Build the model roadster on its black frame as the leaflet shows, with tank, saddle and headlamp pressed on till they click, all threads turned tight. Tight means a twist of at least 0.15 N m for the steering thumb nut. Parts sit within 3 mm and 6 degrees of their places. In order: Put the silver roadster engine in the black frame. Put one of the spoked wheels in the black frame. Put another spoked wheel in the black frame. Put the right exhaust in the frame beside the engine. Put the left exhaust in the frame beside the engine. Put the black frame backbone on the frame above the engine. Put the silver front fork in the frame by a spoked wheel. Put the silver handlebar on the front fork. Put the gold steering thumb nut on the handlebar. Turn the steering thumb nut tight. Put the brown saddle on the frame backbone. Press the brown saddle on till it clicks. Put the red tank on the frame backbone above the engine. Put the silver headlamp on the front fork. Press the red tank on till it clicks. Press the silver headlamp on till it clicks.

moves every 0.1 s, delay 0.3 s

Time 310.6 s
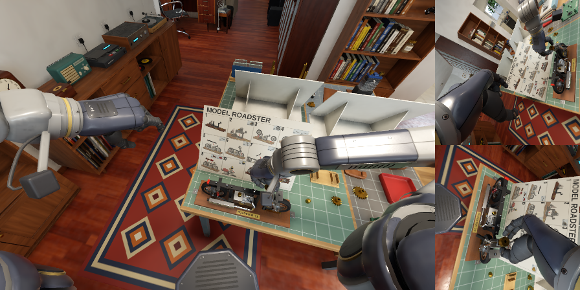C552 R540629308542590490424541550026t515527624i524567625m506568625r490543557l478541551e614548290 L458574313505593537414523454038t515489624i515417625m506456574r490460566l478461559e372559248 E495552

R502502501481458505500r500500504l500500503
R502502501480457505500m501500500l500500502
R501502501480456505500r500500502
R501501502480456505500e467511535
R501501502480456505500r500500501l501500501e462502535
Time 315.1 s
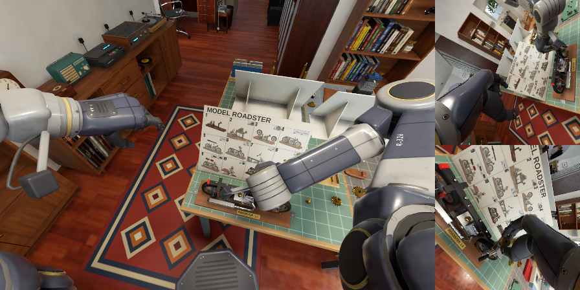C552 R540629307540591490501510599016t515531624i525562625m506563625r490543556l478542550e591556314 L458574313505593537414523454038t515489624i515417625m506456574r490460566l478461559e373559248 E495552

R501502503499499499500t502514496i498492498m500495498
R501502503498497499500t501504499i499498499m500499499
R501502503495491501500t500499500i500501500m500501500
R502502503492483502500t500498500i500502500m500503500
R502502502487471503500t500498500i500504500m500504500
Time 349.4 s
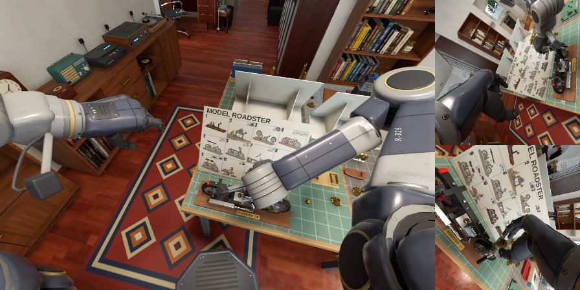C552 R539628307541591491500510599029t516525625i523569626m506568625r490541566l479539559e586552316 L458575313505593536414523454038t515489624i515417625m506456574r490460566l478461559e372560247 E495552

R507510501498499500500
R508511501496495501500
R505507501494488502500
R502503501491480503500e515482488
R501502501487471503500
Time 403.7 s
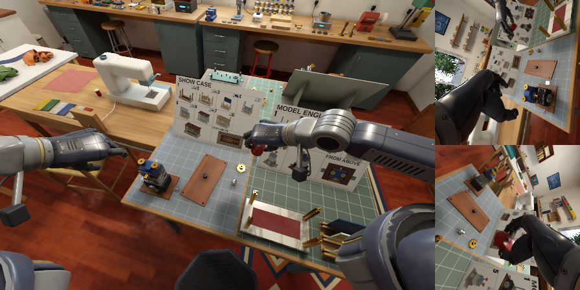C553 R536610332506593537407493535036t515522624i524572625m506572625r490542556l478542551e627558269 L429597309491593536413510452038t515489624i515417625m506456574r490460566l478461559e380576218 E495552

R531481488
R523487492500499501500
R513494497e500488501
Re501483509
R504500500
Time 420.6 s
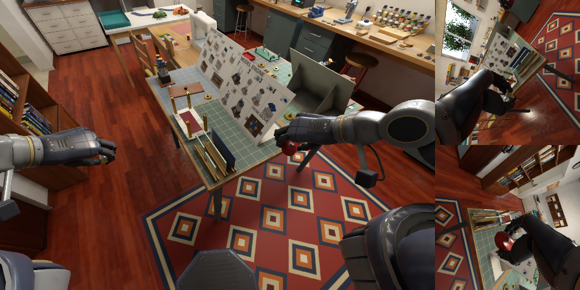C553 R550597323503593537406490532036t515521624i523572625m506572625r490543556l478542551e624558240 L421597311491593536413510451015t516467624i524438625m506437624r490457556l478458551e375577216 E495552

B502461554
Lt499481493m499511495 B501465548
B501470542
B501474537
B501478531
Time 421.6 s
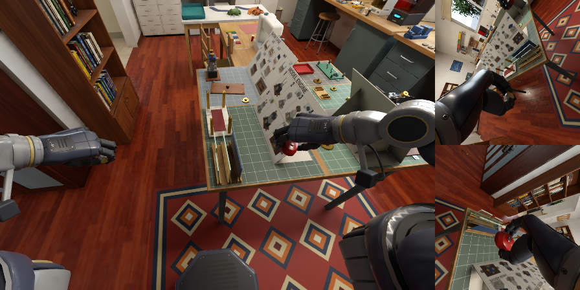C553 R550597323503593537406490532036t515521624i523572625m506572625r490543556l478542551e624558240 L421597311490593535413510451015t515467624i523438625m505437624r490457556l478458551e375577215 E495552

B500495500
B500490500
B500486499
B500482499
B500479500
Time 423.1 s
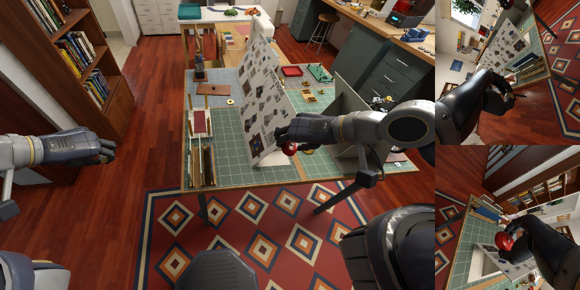C553 R550597323503593537406490532036t515521624i523572625m506572625r490543556l478542551e627558240 L422597311491593535413510451015t515467624i523438625m505437624r490457556l478458551e378577216 E495552

B500444500
B500441500
B500439500
B500437500
B500435500
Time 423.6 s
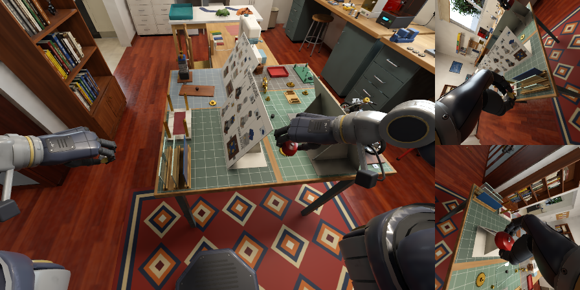C553 R550597323503593537406490532036t514522624i523572625m506572625r490543556l478542551e628558240 L422597311491593535413510451015t515467624i523438625m505437624r490457556l478458551e378577216 E495552

B500433500
B500432500
B500431499
B500431499
B500430500
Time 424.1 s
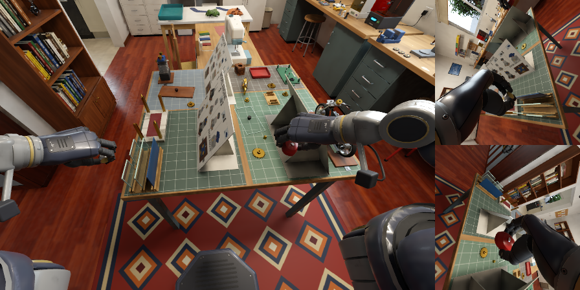C553 R550597323503593537406490532036t514522624i523572625m506572625r490543556l478542551e628558240 L422597311491593535413510451015t515467624i523438625m505437624r490457556l478458551e379577216 E495552

B500429500
Rt503530490 B500429500
B500429500
B500429500
B500430500
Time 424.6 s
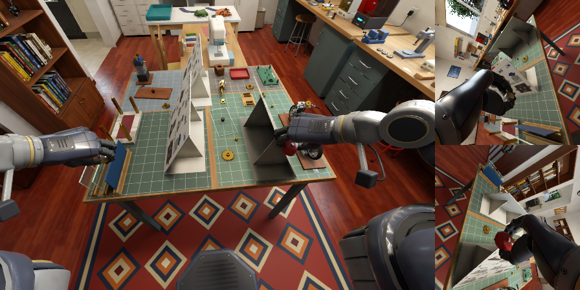C553 R550597323503593537406490532036t514522624i523572625m506572625r490543556l478542551e628558240 L422597311491593535413510451015t515467624i523438625m505437624r490457556l478458551e379577216 E495552

B500431500
B500431500
B500432500
B500434500
B500435500
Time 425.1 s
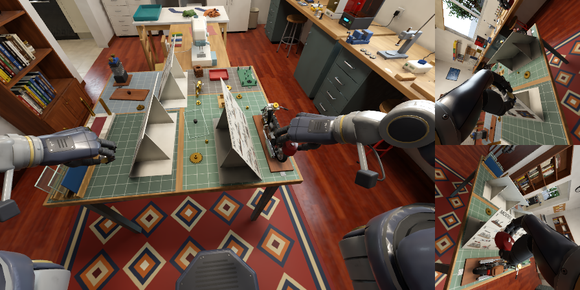C553 R550597323503593537406490532036t515521624i523572625m506572625r490543556l478542551e628558240 L421597311491593535413510451015t515467624i523438625m505437624r490457556l478458551e378577216 E495552

B500437500
B500439500
B500441499
Lt498482493m501512495 B500443500
B500446500
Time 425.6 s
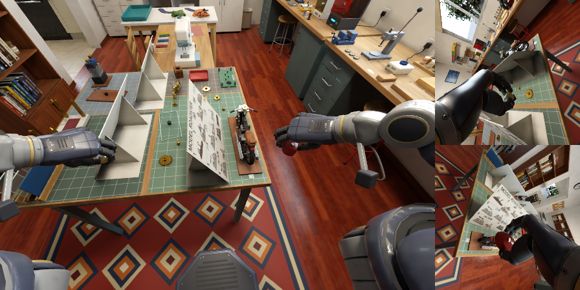C553 R550597323503593537406490532036t515521624i523572625m506572625r490543556l478542551e624558240 L421597311490593535413510451015t515467624i523438625m505437624r490457556l478458551e374577216 E495552

B500449500
Rt504531490 B500452500
Lt500481494m500511495 B500454500
B500457500
B500461500
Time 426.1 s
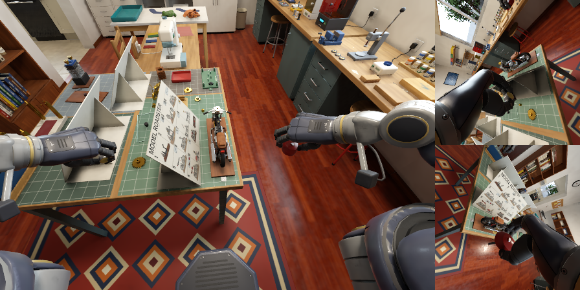C553 R550597323503593537406490532036t515521624i523572625m506572625r490543556l478542551e626558240 L421597311490593535413510451015t513468624i523438624m506437625r490457556l478458551e377577216 E495552

B500465500
Lt501481494m499512495 B500468500
B500471500
B500475500
Lt502480493 B500479500
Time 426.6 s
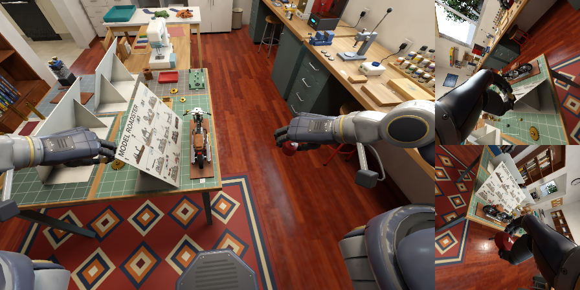C553 R550597323503593537406490532036t516521624i523572625m506572625r490543556l478542551e625558240 L421597311490593535413509451015t513468624i523438624m507437625r490457556l478458551e376577216 E495552

B500482500
B500486500
B500491500
B500495500
hold
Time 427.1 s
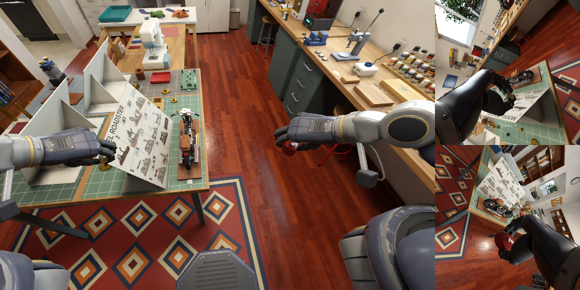C553 R550597323503593537406490532036t516521624i523572625m506572625r490543556l478542551e624558240 L421597311490593535413510451015t514468624i523438624m506437625r490457556l478458551e375577216 E495552

hold
hold
hold
hold
hold
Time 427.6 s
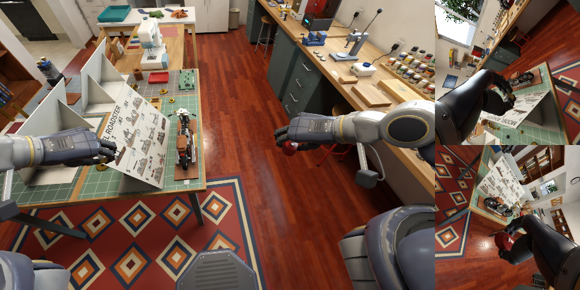C553 R550597323503593537406490532036t516521624i523572625m506572625r490543556l478542551e624558240 L421597311491593535413510451015t514468624i523438624m506437625r490457556l478458551e375577216 E495552

Lt503480493 B500498502
B500495507
B500490514
Rt502531490 B500485521
B500480528
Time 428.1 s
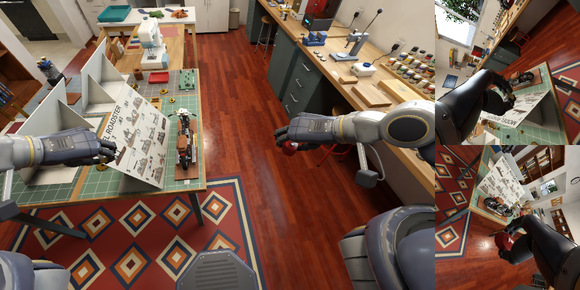C553 R550597323503593537406490532036t516521624i523572625m506572625r490543556l478542551e625558240 L422597311491593535413510451015t514468624i523438624m506437625r490457556l478458551e376577215 E495552

B501476534
B501471540
B501467546
B502464552
B503460557
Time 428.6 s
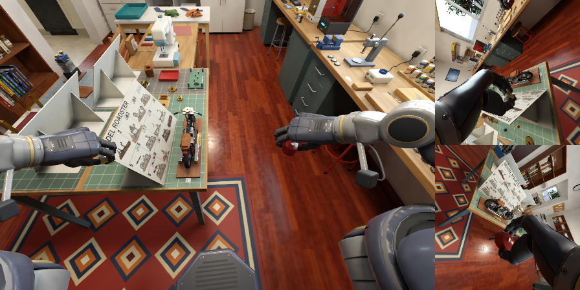C553 R550597323503593537406490532036t515521624i523572625m506572625r490543556l478542551e624558240 L422597311491593535413510451015t515468624i523438624m506437625r490457556l478458551e375577216 E495552

B502456562
B502453566
B503451569
B504448573
B504446577
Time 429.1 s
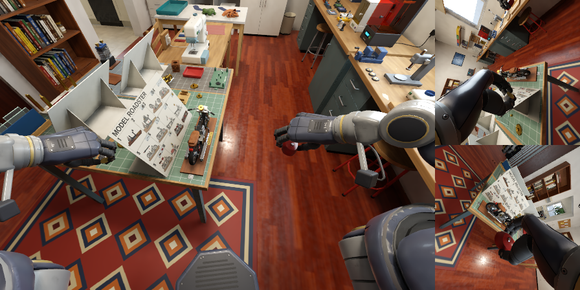C553 R550597323503593537406490532036t515521624i523572625m506572625r490543556l478542551e627558243 L422597311491593535413510451015t515468624i523438624m506437625r490457556l478458551e378577213 E495552

B504445579
B504443580
B504442582
B504442583
B505442583
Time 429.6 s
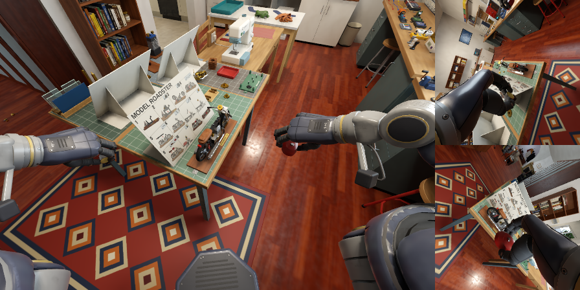C552 R549596324502593537406489533036t515521624i523572625m506572625r490543556l478542551e624557249 L420596312490593536413510452015t515468624i523438624m506437625r490457556l478458551e375577216 E495552

B505441583
B504442582
B503443580
B503445578
B503447576
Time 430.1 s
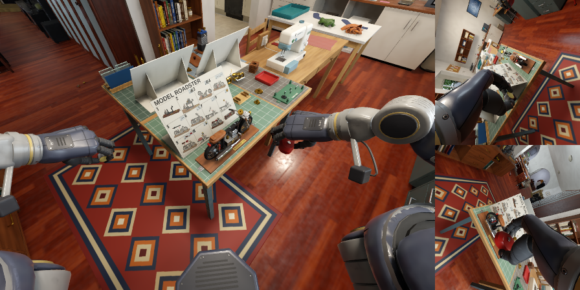C552 R548596325503593537406490532036t515521624i523572625m506572625r490543556l478542551e624556249 L419597313491593535413510451015t515468624i523438624m506437625r490457556l478458551e375577215 E495552

B504449573
B504451569
B503453565
B502456561
B502460556
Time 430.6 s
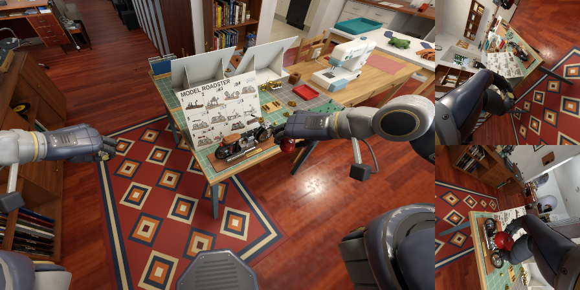C552 R550596328503593537406490532036t515521624i523572625m506572625r490543556l478542551e627557255 L421596317491593536413510451015t515468624i523438624m506437625r490457556l478458551e376576224 E495552

Lt501480493i499507498 B502465551
B501469545
B501472539
B501476533
B501481527
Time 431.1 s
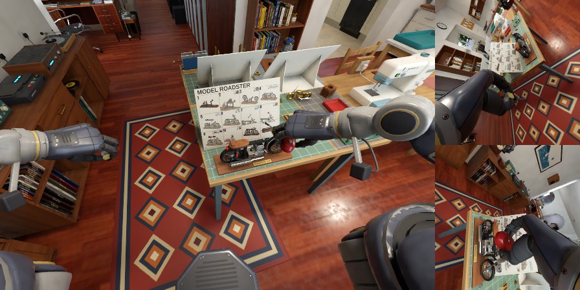C552 R549596328503593537406490532036t515521624i523572625m506572625r490543556l478542551e625557253 L421596316490593536413510451015t515468624i524438625m506437625r490457556l478458551e374576224 E495552

B500486521
B500491514
B500495507
B500497502
B499492503
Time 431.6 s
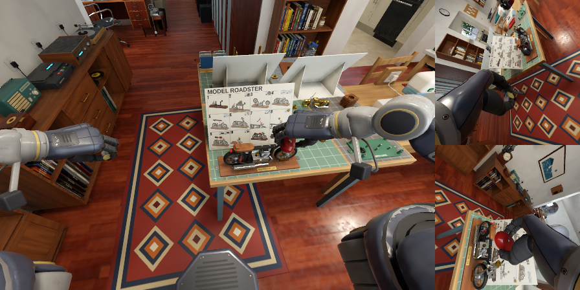C552 R549597328503593537406490532036t515521624i523572625m506572625r490543556l478542551e623557250 L421596316490593536413509451015t515467624i524438625m506437625r490457556l478458551e372576225 E495552

B499484506
B500476510
Rt501530490 B500469513
B499461516
B499455519
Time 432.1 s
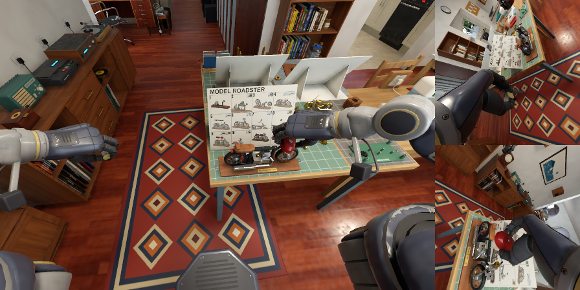C552 R550596328504593537406491532036t515521624i523572625m506572625r490543556l478542551e627557250 L422597316491593536413510451015t515467624i524438625m506437625r490457556l478458551e376576225 E495552

B499449521
B500445523
B500441525
B500438527
B499435527
